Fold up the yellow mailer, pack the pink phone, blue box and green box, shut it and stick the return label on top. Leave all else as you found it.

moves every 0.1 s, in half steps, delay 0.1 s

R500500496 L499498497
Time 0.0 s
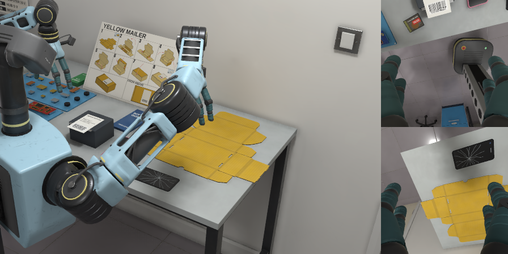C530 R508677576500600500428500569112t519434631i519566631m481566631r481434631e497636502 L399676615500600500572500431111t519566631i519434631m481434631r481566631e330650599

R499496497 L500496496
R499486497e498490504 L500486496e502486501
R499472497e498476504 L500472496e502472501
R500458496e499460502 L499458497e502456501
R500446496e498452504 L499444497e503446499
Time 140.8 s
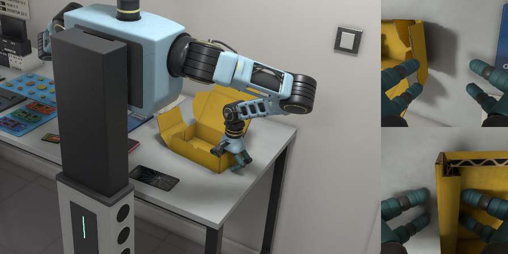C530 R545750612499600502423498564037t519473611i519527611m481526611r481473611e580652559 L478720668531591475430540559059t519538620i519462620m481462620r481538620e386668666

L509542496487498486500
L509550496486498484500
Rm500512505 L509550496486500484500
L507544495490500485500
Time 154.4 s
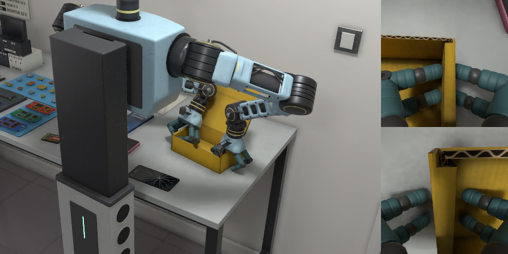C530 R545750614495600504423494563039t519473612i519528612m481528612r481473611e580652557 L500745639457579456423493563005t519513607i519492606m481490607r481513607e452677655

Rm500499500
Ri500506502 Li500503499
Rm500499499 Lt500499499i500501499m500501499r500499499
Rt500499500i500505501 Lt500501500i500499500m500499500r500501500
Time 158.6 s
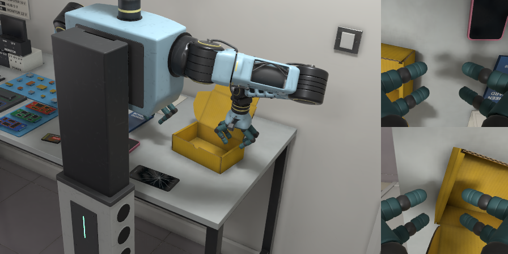C530 R549724612497600503403496524039t519472612i519527612m481527612r481472612e583639548 L475726644500600499410501544038t519527612i519473612m481473612r481527612e402679664

R593438465497398494500 L392532504501480503500e386484458
R621438459497402494500 L405530504501482503500e400476463
R633440457497408494500 L421524504501486503500e419474469
R627446460498420495500 L452514502e452484479
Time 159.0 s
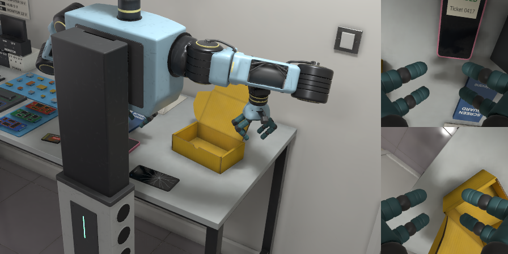C530 R567714606499600501405499467039t519472612i519527612m481527612r481472612e582633535 L459731645499600499406500534038t519527612i519473612m481473612r481527612e384675658

R606458465497436496500 L475506500500496500500
R568472477499458497500
hold
R511494497
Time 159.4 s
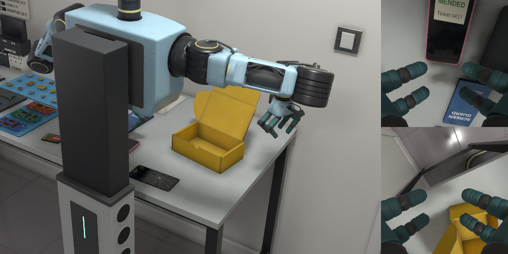C530 R581709601500600501419500441039t519472612i519527612m481527612r481472612e579632528 L456732645499600499406500533038t519527612i519473612m481473612r481527612e381674656

hold
hold
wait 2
B499500499
B490502491
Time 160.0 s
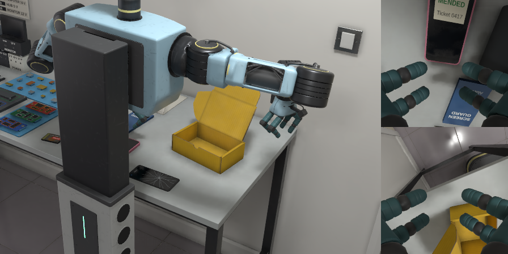C530 R581708601500600500419500441039t519472612i519527612m481527612r481472612e579632528 L456732645499600499406500533038t519527612i519473612m481473612r481527612e381674656

B476505476
B461509461
B455511455
B457510458
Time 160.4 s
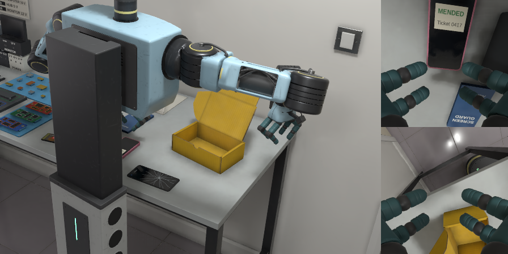C530 R575709584500600500415500447039t519472612i519527612m481527612r481472612e564632506 L454732637499600499408499540038t519527612i519473612m481473612r481527612e379674654

L497502501 B469507470
R505504512497500501500 B486503486
hold
hold
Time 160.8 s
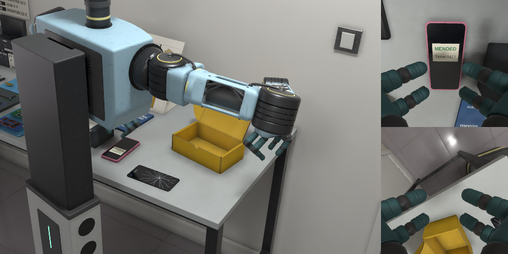C530 R566708567501600501411501454039t519472612i519527612m481527612r481472612e555632496 L449732629500600500411500547038t519527612i519473612m481473612r481527612e378674652

hold
hold
hold
hold
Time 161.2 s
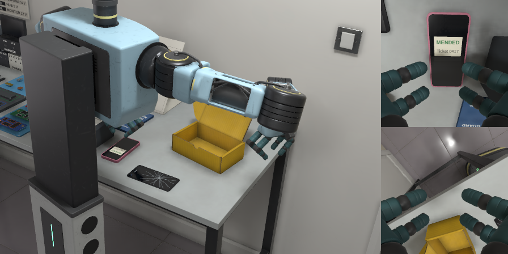C530 R568708568500600500411500453039t519472612i519527612m481527612r481472612e555632496 L451732630499600499411500546038t519527612i519473612m481473612r481527612e378674652

hold
hold
hold
hold
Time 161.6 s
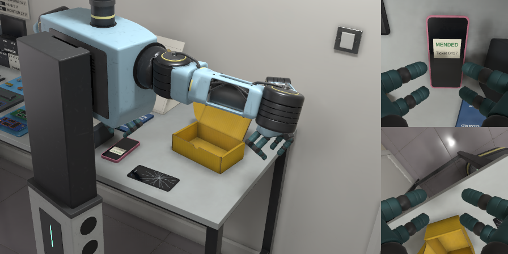C530 R568709569500600500412500453039t519472612i519527612m481527612r481472612e555632496 L451732630499600499411500546038t519527612i519473612m481473612r481527612e378674652

hold
hold
Lr500501501
Lt500506507i500494507m500494507r500506507
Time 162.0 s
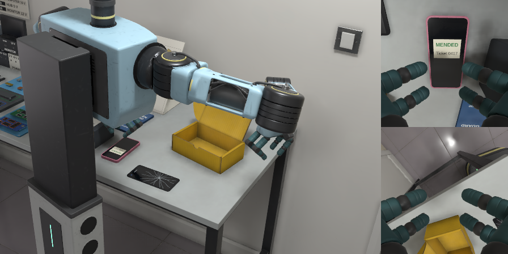C530 R568708568500600500411500453039t519472612i519527612m481527612r481472612e555632496 L450732630499600499411500546038t519527612i519473612m481473612r481527612e378674652

Lt500518516i500481516m500481516r500519516
Lt500531518i500469518m500469518r500531518
Lt500530512i500468513m500468513r500532513
Lt500519505i500478506m500478506
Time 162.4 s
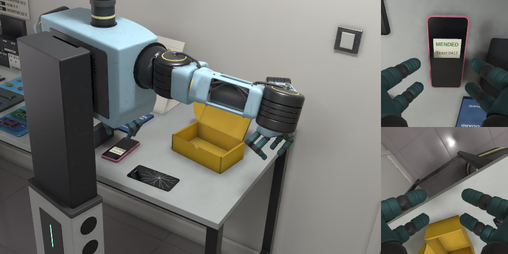C530 R568708569500600500412500453039t519472612i519527612m481527612r481472612e555632496 L450732630499600499411500546082t519550629i519452628m481452628r481548628e378674652

Lt500510500i500488501m500488501r500512501
Lt500504500i500495500r500505500
Lm500498500
L498506499t500494500i500505500m500506500r500494500
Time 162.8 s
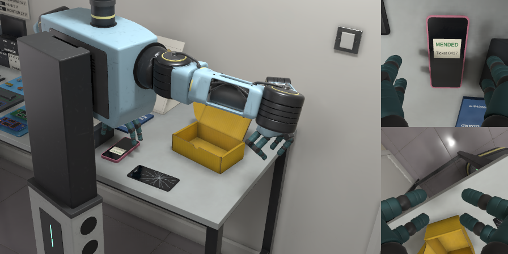C530 R568708569500600500411500453039t519472612i519527612m481527612r481472612e555632496 L450732630499600499411500546111t519566631i519434631m481434631r481566631e378674652

L494530499501502498500i500511500r500494500
L491554500504502497500t500495500
L491564500t500495500i500504500m500505500r500495500
L495558502t500497500m500502500r500497500
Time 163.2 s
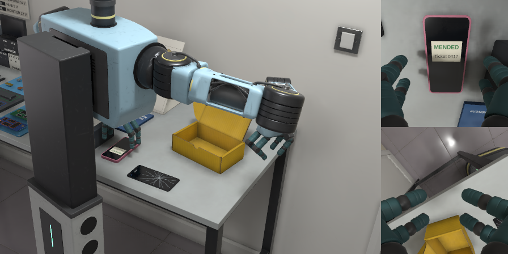C530 R568708569500600500412500453039t519472612i519527612m481527612r481472612e555632496 L450739630500600500412500547098t519559631i519444631m481441631r481559631e377675651

L497544501t500490502i500513502m500515503r500485503
L498530499t500499500i500501500m500502500r500498500
Lt500490501i500516501m500516502r500484502
Lt500502499i500498499m500498499r500502499
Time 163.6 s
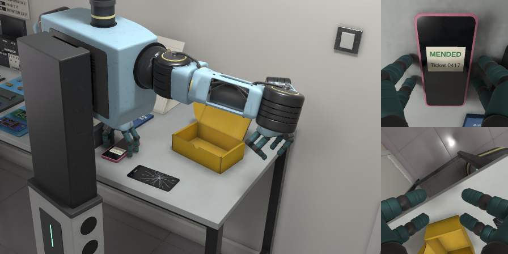C530 R568708569500600500411500453039t519472612i519527612m481527612r481472612e555632496 L450745630500600501412500547087t519553632i519449632m481449632r481551632e377676649

L498502499i500496499m500496499r500504499
Lt500505499
hold
Lt500500499i500499499m500499499r500501499
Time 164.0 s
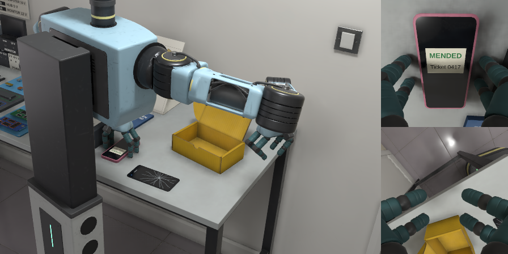C530 R568708569500600500411500453039t519472612i519527612m481527612r481472612e555632496 L450746630500600501412500547092t519554631i519446631m481446631r481554632e377676649

Lt500488500i500511500m500511500r500490500
Lr500489500
Lt500487500i500512500m500512500r500489500
Lt500488500i500511500m500511500r500489500
Lt500502500i500511500m500511500r500489500
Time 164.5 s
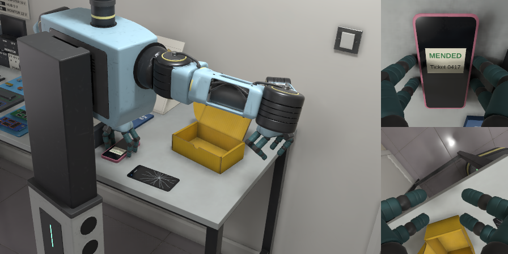C530 R568708569500600500412500453039t519472612i519527612m481527612r481472612e555632496 L450746630500600501412500547069t519542631i519457631m481457631r481544631e377676649

Lt500499500i500502500m500501500r500499500
Lt500491499i500514499m500514499r500488499
Lt500480498i500524497m500524497r500476497
Lt500477496i500532494m500531494r500468494
Lt500478497m500531494
hold
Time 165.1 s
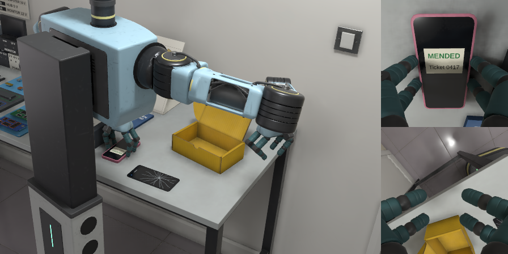C530 R568708569500600500411500453039t519472612i519527612m481527612r481472612e555632496 L450746630500600501412500547065t519540631i519458631m481459631r481541631e377676649

hold
L498488499
L502474501500502500500
L516440508500516500500
L535412516500534500500
L550408517500562500500
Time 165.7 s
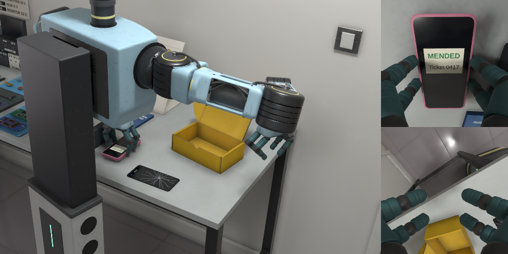C530 R568708569500600500411500453039t519472612i519527612m481527612r481472612e555632496 L451740631500600501414500551065t519540631i519458631m481459631r481541631e379675651

L557424516500582500500
L558444515499596502500
L556454514500600500500
L556458514500602500500
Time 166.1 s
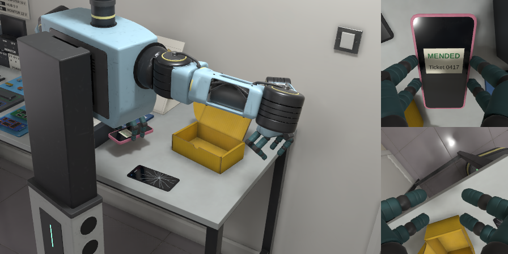C530 R568708569500600500412500453039t519472612i519527612m481527612r481472612e555632496 L460728634500600500446500584065t519540631i519458631m481459631r481541631e389675657

L561460512500600500500
L578464511500600500500
L597470508500598500500
L622480508501592498500
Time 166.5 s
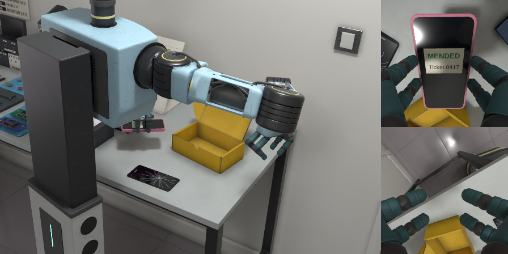C530 R568708569500600500411500453039t519472612i519527612m481527612r481472612e555632496 L472722636499600500501500600065t519540631i519458631m481459631r481541631e403674661

L640490504501584498500
L653496501501576498500
L657500494501568498500
L654504482502550496500
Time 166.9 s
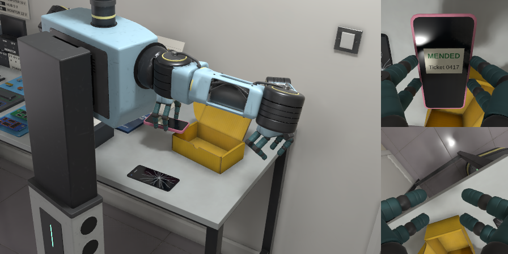C530 R568708569500600500412500453039t519472612i519527612m481527612r481472612e555632496 L495720637499600500548501588065t519540631i519458631m481459631r481541631e427672660

L648508467502532496500
L629508461
L604508464
L565504475
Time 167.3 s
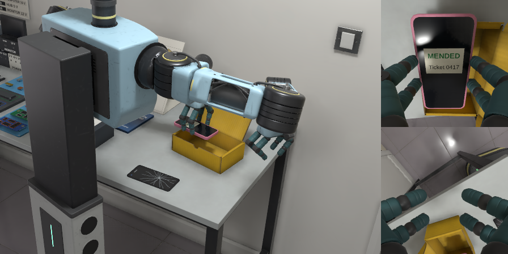C530 R568708568500600500411500453039t519472612i519527612m481527612r481472612e555632496 L520722632498600500564501577065t519540631i519458631m481459631r481541631e448668650

hold
hold
hold
L496500500499500497500
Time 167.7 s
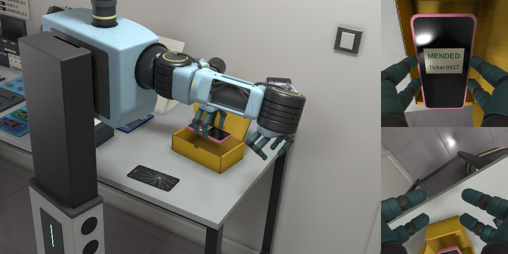C530 R568708569500600500411500453039t519472612i519527612m481527612r481472612e555632496 L526722630499600501564500577065t519540631i519458631m481459631r481541631e451667648

hold
hold
L499526502
L501552503
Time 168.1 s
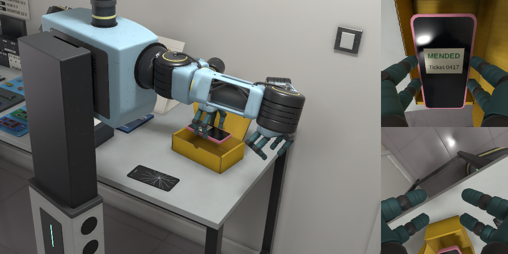C530 R568708568500600500411500453039t519472612i519527612m481527612r481472612e555632496 L526723630500600500564500577065t519540631i519458631m481459631r481541631e451667648

L501576503
L500580500
L498572499
L497560501
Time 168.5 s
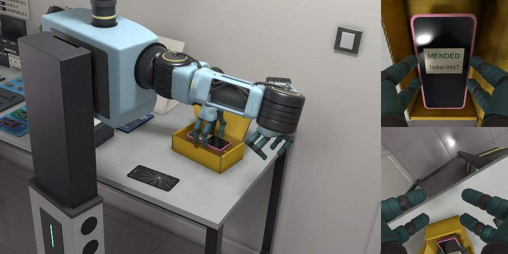C530 R568708569500600500411500453039t519472612i519527612m481527612r481472612e555632496 L527735630500600500564500577065t519540631i519458631m481459631r481541631e452670644

L497544501
L496534500
L496526500
L496520498
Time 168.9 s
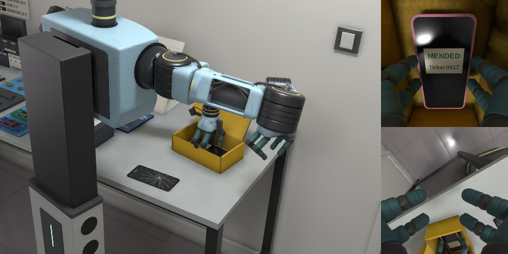C530 R568708568500600500411500453039t519472612i519527612m481527612r481472612e555632496 L527743631500600500564500577065t519540631i519458631m481459631r481541631e452671642

hold
hold
hold
L497502501t500484498i500525496m500524496r500477497
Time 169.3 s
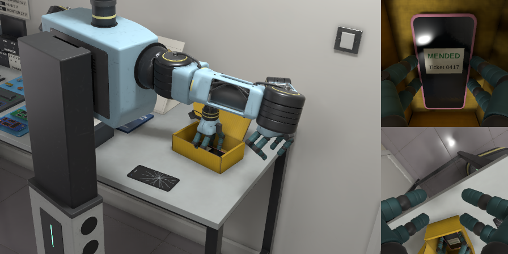C530 R568708568500600500412500453039t519472612i519527612m481527612r481472612e555632496 L527745630500600500564500577067t519541631i519457631m481458631r481541631e452672641

Lt500495500i500508500m500508500r500492500
Lt500501500i500499500m500499500r500501500
Lt500503500i500497500m500497500r500503500
Lt500505500i500495500m500495500r500505500
Lt500508500i500493500m500494500r500507500
Lt500506500i500495500r500505500
Lt500503500
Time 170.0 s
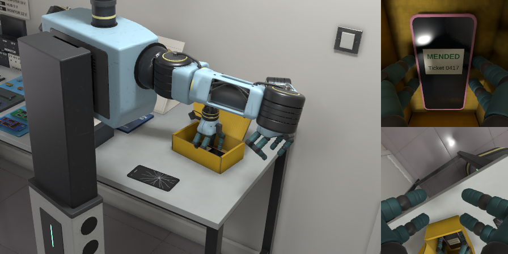C530 R568708569500600500412500453039t519472612i519527612m481527612r481472612e555632496 L527745631500600500564500577078t519547631i519452631m481453631r481547631e452672641

hold
hold
L498442499m500501500
L493392501500494500500
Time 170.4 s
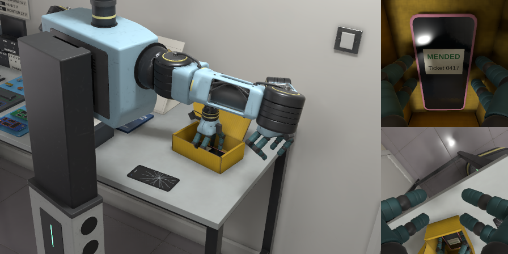C530 R568708568500600500411500453039t519472612i519527612m481527612r481472612e555632496 L526744630500600500564500577082t519549631i519450631m481451631r481548631e452672642

L476368508500468500500i500501500
L451386515499438502500
L433422524499412502500
L423452525499398502500i500501500e436528527
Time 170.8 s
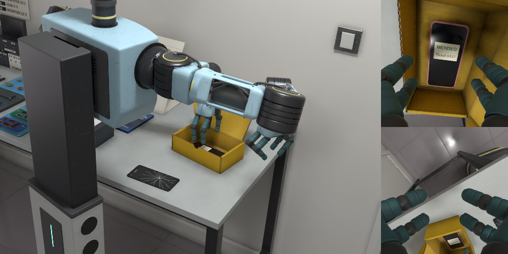C530 R568708568500600500412500453039t519472612i519527612m481527612r481472612e555632496 L521724632501600500541499591081t519549631i519451631m481452631r481548631e446670651

L420472528499392502500
L416480531499392502500e429522528
L406486546499396502500e416514535
L394492564499402502500
